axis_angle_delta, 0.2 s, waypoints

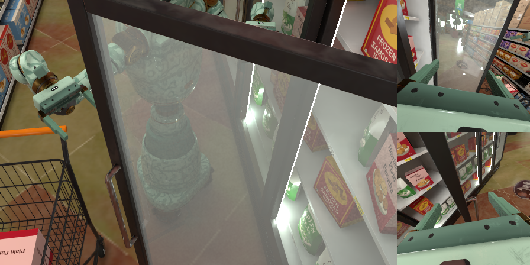R 334 -656 1412, 92 -2 -38, -2 -100 0, 110. L 461 13 1338, 46 -88 -7, -89 -46 -5, 110. Camera 970 -999 2081, -41 54 -73, 79 61 1

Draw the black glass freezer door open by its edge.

right position: -1.6 0.0 0.1; rotation: 0.26 0.91 0.31 0.4
left position: 0.0 0.0 0.0
